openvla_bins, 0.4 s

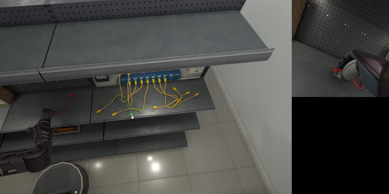R -681 103 1008, -34 -5 94, 5 -100 -4, 10, tips 13 28 104, 18 49 105, 4 53 106, -11 45 102, -23 46 92. Base. Camera 2001, -1 -50 -87

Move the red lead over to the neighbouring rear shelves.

123 133 136 128 128 128 0 129 125 129 128 128 128 128 131 129 128 128 128 128 128 128 128 128 128
